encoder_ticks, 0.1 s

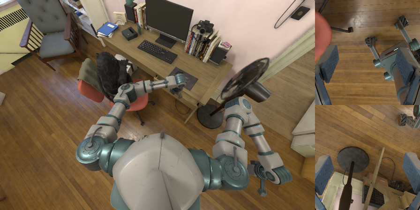R joints 76 19 114 135 113 87 22, 45 -519 273, 0 0 -100, 0 100 0, 96. L joints 69 3 -80 77 60 -92 33, 498 -68 274, 11 3 -99, -61 -79 -9, 81. Torso joints 431. Base. Camera 52 4 1064, 39 6 -92, 14 -99 0
2910,2267,3343,3586,3336,3041,2299,96,2829,2083,1136,2926,2730,999,2428,81,431,0,0,2048

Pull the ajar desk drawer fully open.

2910,2267,3342,3586,3336,3041,2299,96,2845,2076,1125,2908,2731,1019,2320,76,431,0,0,2048
